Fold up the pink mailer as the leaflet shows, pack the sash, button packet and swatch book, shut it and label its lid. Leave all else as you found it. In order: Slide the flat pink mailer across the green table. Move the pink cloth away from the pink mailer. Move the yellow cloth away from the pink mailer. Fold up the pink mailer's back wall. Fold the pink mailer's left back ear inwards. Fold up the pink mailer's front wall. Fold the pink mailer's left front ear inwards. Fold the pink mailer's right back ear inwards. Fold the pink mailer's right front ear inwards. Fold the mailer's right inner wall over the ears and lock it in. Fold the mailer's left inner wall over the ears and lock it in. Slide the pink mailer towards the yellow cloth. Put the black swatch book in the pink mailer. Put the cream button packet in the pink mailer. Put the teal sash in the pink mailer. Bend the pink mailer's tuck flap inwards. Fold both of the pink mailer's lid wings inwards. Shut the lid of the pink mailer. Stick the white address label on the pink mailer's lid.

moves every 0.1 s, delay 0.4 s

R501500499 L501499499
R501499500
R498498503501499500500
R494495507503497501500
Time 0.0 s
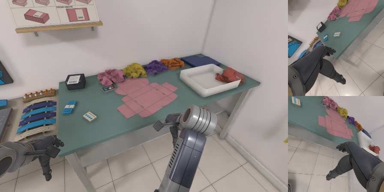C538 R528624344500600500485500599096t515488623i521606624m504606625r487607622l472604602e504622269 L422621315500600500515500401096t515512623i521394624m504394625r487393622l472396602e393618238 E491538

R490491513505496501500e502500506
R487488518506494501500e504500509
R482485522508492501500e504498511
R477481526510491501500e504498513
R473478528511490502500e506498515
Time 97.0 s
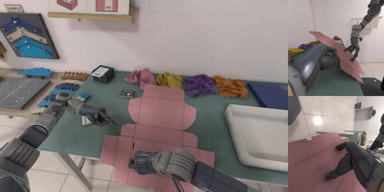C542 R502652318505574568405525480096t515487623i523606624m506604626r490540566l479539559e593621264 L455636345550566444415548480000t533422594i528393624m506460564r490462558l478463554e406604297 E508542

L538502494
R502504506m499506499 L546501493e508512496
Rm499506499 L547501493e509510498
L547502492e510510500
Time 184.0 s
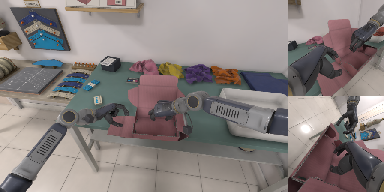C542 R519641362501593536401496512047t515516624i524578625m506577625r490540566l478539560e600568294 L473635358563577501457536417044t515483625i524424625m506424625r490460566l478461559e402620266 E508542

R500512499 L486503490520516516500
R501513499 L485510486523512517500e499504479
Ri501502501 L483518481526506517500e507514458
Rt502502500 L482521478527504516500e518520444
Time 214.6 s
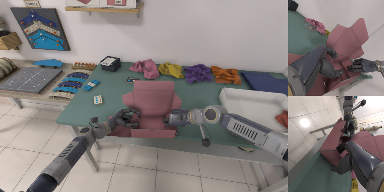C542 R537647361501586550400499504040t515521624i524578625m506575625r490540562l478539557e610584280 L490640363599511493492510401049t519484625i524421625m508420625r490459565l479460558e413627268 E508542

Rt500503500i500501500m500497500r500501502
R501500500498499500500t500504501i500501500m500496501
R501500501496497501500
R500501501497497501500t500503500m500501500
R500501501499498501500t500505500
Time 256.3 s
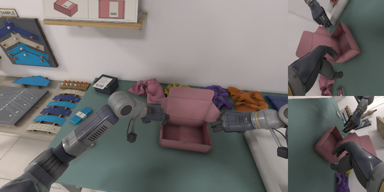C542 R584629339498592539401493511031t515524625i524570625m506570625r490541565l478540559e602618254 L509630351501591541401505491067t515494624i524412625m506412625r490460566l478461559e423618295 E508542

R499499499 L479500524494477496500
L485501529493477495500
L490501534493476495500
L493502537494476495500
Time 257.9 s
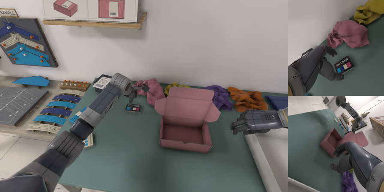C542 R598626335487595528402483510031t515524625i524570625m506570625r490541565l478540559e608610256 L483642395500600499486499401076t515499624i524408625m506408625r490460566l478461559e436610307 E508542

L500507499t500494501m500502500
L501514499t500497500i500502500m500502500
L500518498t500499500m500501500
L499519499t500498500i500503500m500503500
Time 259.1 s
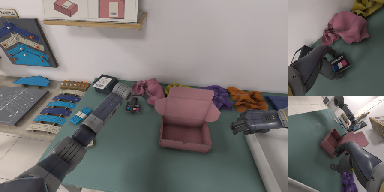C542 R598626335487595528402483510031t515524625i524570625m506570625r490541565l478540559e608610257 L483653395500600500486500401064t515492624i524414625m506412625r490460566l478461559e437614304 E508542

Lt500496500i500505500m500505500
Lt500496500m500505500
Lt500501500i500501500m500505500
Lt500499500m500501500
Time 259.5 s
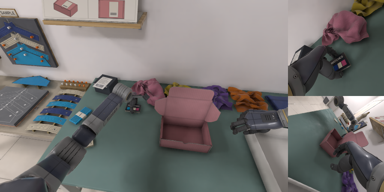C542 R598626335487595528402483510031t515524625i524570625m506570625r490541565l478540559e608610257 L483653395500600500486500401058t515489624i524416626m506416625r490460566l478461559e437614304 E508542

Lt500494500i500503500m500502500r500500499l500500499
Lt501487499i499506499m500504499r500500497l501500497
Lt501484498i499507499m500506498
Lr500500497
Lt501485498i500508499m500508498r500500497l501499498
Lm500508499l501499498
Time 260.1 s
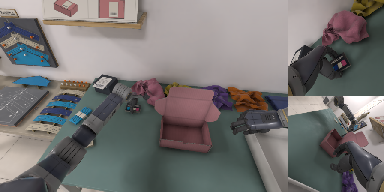C542 R598626335487595528402483510031t515524625i524570625m506570625r490541565l478540559e608610257 L483653395500600500486500401053t515488625i524420626m506420625r490460566l478461559e437614304 E508542

Lr500500497l500500498
Lr500500497l500500498
L499499499
L499494499t500485498r500499497l500499498
L499487499
L500470497e496490507
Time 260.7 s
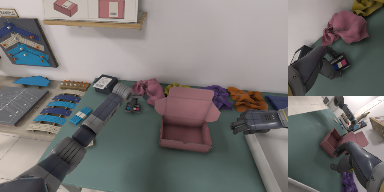C542 R598626335487595528402483510031t515524625i524570625m506570625r490541565l478540559e608610257 L483654395500600500486500401051t515487624i524420625m506420625r490460561l479460555e437614304 E508542

L500455493t501485498r500499499l500499499e494487509
L502458478e493496502
L505470461
L507482451500501500500r500499499l500499499
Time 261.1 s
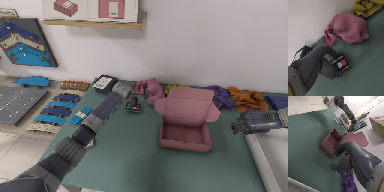C542 R598626335487595528402483510031t515524625i524570625m506570625r490541565l478540559e608610257 L483651395500600500486500401051t515487624i524420625m506420625r490460558l478459552e437614304 E508542

L507488448
L511492448
L517493450r499499499e503511489
L529495459e510504499
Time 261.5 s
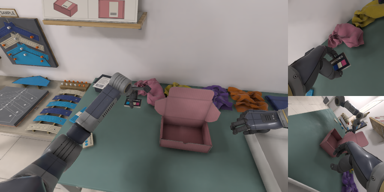C542 R598626335487595528402483510031t515524625i524570625m506570625r490541565l478540559e608610256 L485634386500600501486501401051t515487624i524420625m506420625r490459557l478459552e433613304 E508542

L540498470e520498508
L549500480499501500500e527493514
L552500487e532489517
L552501490e534487516
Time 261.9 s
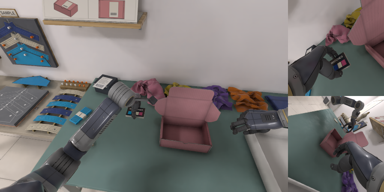C542 R598626335487595528402483510031t515524625i524570625m506570625r490541565l478540559e608610257 L490630364500600501485501401051t515487624i524420625m506420625r490458556l478458551e433620297 E508542

L552501491500501500500
R499499499 L552500491
L551501490
L547507491
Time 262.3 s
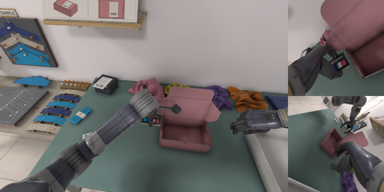C542 R598626335487595528402483510031t515524625i524570625m506570625r490541565l478540559e608610257 L510630355500600500485500401051t515487624i524420625m506420625r489458556l478458551e443618302 E508542

L541513493
L525509495
hold
hold
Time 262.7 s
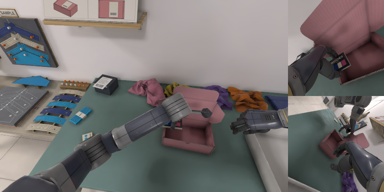C542 R598626335487595528402483510031t515524625i524570625m506570625r490541565l478540559e608610257 L534630351500600500484500401051t515487624i524420625m506420625r489458556l478458551e460611306 E508542

hold
L499500499
hold
L502500499500501500500
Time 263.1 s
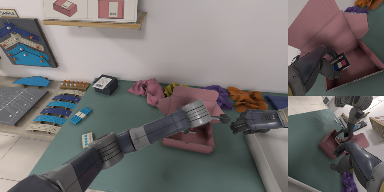C542 R598626335487595528402483510031t515524625i524570625m506570625r490541565l478540559e607610257 L546634349500600500484500401051t515487624i524420625m506420625r489458556l478458551e468609306 E508542

L508499498500504500500e504494503
L510503497500505500500
L506513498
L501521499
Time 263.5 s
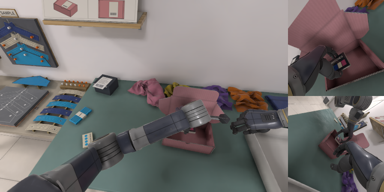C542 R598626335487595528402483510031t515524625i524570625m506570625r490541565l478540559e608610257 L546634349500600500484500401051t515487624i524420625m506420625r489458556l478458551e469609306 E508542

L498523499
L498523499
L498524499
L499520500
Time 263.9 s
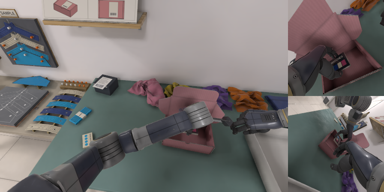C542 R598626335487595528402483510031t515524625i524570625m506570625r490541565l478540559e608610257 L549637348500600500479500402051t515487624i524420625m506420625r489458556l478458551e470609306 E508542

L499515499t502485498r500499500
L499509499t501492499i499504500m500504499
L499504499t500499500i500501500m500501500r500501500
Lt499501500i500499500m500499500r500501500
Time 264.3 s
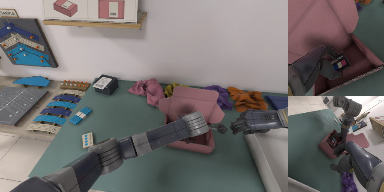C542 R598626335487595528402483510031t515524625i524570625m506570625r490541565l478540559e608610257 L549648348500600500479500402051t515487624i524420625m506420625r489458556l478458551e468613303 E508542

Lt500502500i500497500m500497500
Lt500503500i500496500m500496500
Lt500505500i500494500m500493500r500500502l500501501
Lm500493500r500501504l500501502
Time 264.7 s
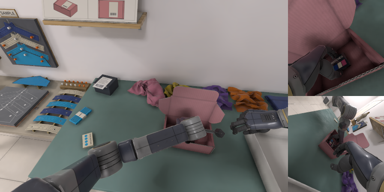C542 R598626335487595528402483510031t515524625i524570625m506570625r490541565l478540559e608610257 L549653348500600500479500402052t515488624i524420625m506420625r490457556l478458551e468614301 E508542

Lm500496500r500502507l501502505
Lt500501500m500498500r500501506l501501503
Lm500499500l501502505
Lm500501500r500499503l501501504
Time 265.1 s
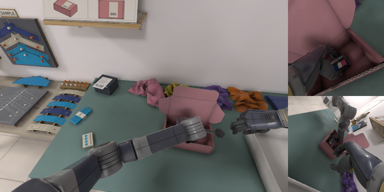C542 R598626335487595528402483510031t515524625i524570625m506570625r490541565l478540559e608610257 L549653348500600500479500402060t515491624i524416625m506416625r490458556l478458551e468614301 E508542

Lr500500502
Lm500501500r500500502
Ll500500501
hold
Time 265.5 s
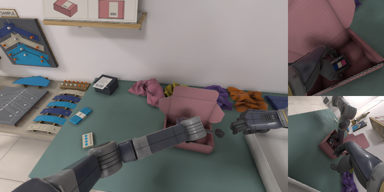C542 R598626335487595528402483510031t515524625i524570625m506570625r490541565l478540559e608610257 L549653348500600500479500402066t515494624i524413625m506412625r490460563l478460555e468614301 E508542

L499490499
L499472499e502490509
L496458499500501500500t500501500i500498500m500498500e501486512
L491455499500502500500e498487512
L480462498500505500500
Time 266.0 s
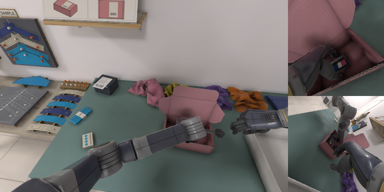C542 R598626335487595528402483510031t515524625i524570625m506570625r490541565l478540559e608610257 L549653348500600500479500402066t515494624i524413625m506413625r490459566l479461559e468614301 E508542

L464476498500509500500
L453488498499511500500
L449495497499512500500
L449498497500512500500e456516487
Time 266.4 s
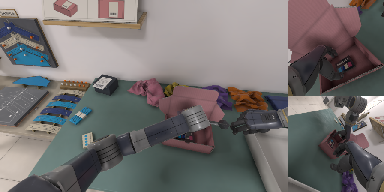C542 R598626335487595528402483510031t515524625i524570625m506570625r490541565l478540559e607610257 L548637348500600500478500403067t515494624i524412625m506412625r490459566l479461559e468610306 E508542

L449498497500513500500e457514484
L449497497500513500500e461513481
L449498497500512501500e465511479
L450499498500512501500
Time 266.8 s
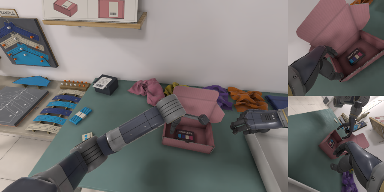C542 R598626335487595528402483509031t515524625i524570625m506570625r490541565l478540559e608610257 L529630348500600500463500407068t515495624i524411625m506411625r490459566l479461559e452615304 E508542

L450499498499513500500
L449500497499513500500
L449501497500512501500
L449501498500512501500
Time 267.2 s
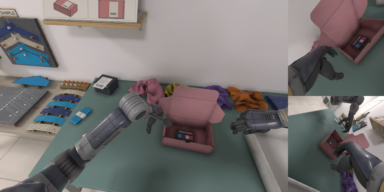C542 R598626335487595528402483510031t515524625i524570625m506570625r490541565l478540559e608610257 L507630346500600501446501416068t515495624i524411625m506411625r490459566l479461559e434622295 E508542

L449502498500513500500
L449503497500513500500e481499484
L449502497499512501500
L449502497500512501500
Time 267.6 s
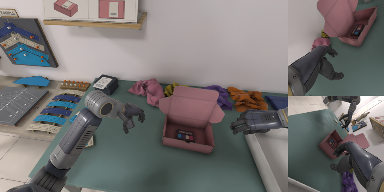C542 R598626335487595528402483510031t515524625i524570625m506570625r490541565l478540559e608610257 L485630346500600500431500428068t515495624i524411625m506411625r490459566l479461559e423626284 E508542

L450502498500513500500
L450503497500513500500
L450504497500513501500
L456513498500511501500
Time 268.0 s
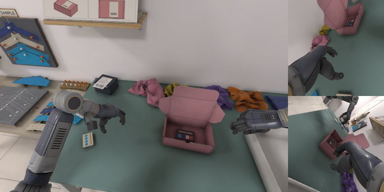C542 R598626335487595528402483510031t515524625i524570625m506570625r490541565l478540559e608610257 L463631345500600500418500442068t515495624i524411625m506411625r490459566l479461559e415626276 E508542

L469527498500507500500
L483530498499504500500e500503490
L494516499
hold
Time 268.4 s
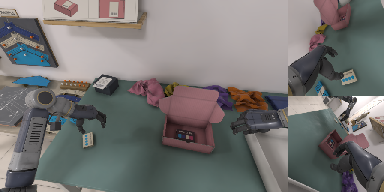C542 R598626335487595528402483510031t515524625i524570625m506570625r490541565l478540559e608610257 L441632344500600500409500459068t515495624i524411625m506411625r490459566l479461559e409623273 E508542

hold
hold
L500500499
L500501499t500498500i500503500m500503500
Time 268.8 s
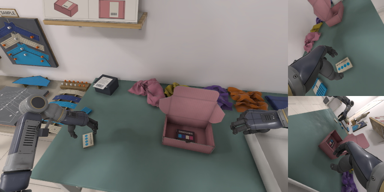C542 R598626335487595528402484510031t515524625i524570625m506570625r490541565l478540559e608610257 L432642343501600500406500466068t515495624i524411625m506411625r490459566l479461559e408624270 E508542

L500507499501500500500t500495500m500502500
L501514498t500498500m500502500
L501518498t500495500i499502500m500502500
L500518498t500498500i500503500m500503500
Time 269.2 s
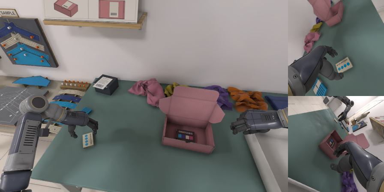C542 R598626335487595528402484510031t515524625i524570625m506570625r490541565l478540559e608610257 L432642343500600500406500466068t515495624i524411625m506411625r490459566l479461559e408624270 E508542

L500516499t500496500m500502500
L500513499t500499500i500502500m500502500
L500507499m500502500
L499502499t500501500
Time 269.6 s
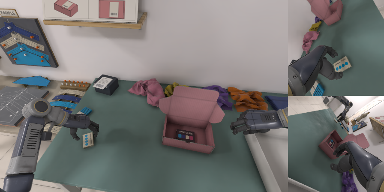C542 R598626335487595528402483510031t515524625i524570625m506570625r490541565l478540559e608610257 L432648343500600500406500466062t515491624i524414625m506413625r490459566l479461559e410626268 E508542

Lm500501500
Lt500495500i500505500m500505500
Lt500495500
Li500505500m500505500
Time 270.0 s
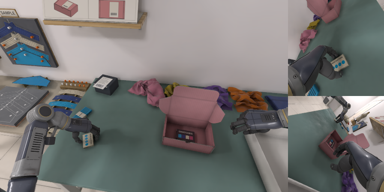C542 R598626335487595528402484510031t515524625i524570625m506570625r490541565l478540559e608610257 L432654343500600500406500466057t515489624i524417625m506416625r490459566l479461559e412627266 E508542

Lt500496500i500505500m500505500
Lt500496500i500505500m500505500
Lt500496500i500505500m500505500
Lt500499500i500501500m500501500
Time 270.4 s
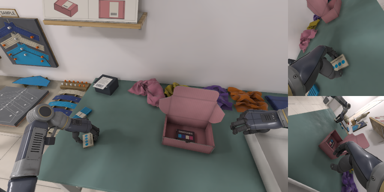C542 R598626335487595528402484510031t515524625i524570625m506570625r490541565l478540559e608610257 L432654343500600500406500466049t515485624i524421625m506421625r490459566l479461559e412627266 E508542

Lt500494499i500502500m500502499
Lt501488498i499504499m500504498r500500497l500500498
Lt501485497i499506499m500506498l501500497
Lt501486498i499507499
Lt501486498i500508499m500508499r500500497l501499498
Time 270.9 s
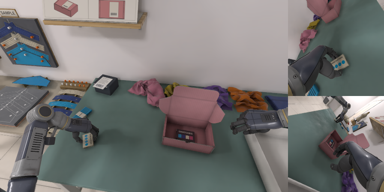C542 R598626335487595528402484510031t515524625i524570625m506570625r490541565l478540559e608610257 L432654343500600500406500466044t515484625i524425625m506425626r490459566l479461559e412627266 E508542

Ll501499498
Lr500500497l500500498
Lr500500497l500500498
L500497499
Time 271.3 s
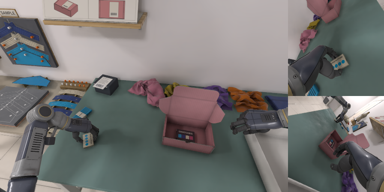C542 R598626335487595528402484510031t515524625i524570625m506570625r490541565l478540559e608610257 L432654343500600500406500466041t515482624i523425625m506425625r490459563l479461556e412627266 E508542

L500491499i499507499r500499497l500499498
L500480499
L502464499
L511459500500498500500r500499498l500499499
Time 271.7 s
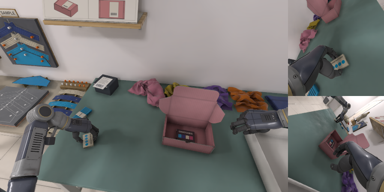C542 R598626335487595528402484510031t515524625i524570625m506570625r490541565l478540559e608610257 L432654343500600500406500466041t515482624i524426625m507426626r490459559l479460554e412627266 E508542

L527466501500493500500e497495511
L540478501500490500500
L547488501500489500500
L549493501500488500500
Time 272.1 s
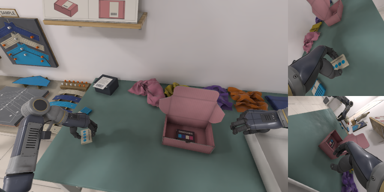C542 R598626335487595528402484510031t515524625i524570625m506570625r490541565l478540559e608610257 L433642343500600501406500466041t515482624i524426625m507426626r490459557l478459552e410625268 E508542

L549495502500487500500
L549495502500487499500
L549495501501488499500
L549495501501488500500e513498517
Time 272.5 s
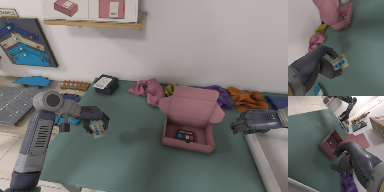C542 R598626335487595528402484510031t515524625i524570625m506570625r490541565l478540559e608610257 L451633344499600500412500452041t515482624i524426625m507426626r490458556l478458551e412625273 E508542

L549495502500488500500e513495521
L549495502500488499500e516494524
L548496502500487499500
L548497502501487500500
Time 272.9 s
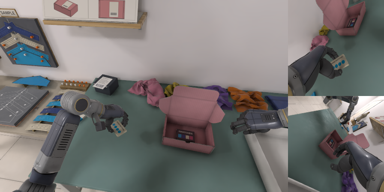C542 R598626335487595528402484510031t515524625i524570625m506570625r490541565l478540559e608610257 L473631345500600500423500436041t515482624i524426625m507426626r490458556l478458551e419627277 E508542

L549498501501488500500
L549499501500488499500
L549500501500487499500
L548501501501487499500e535485522
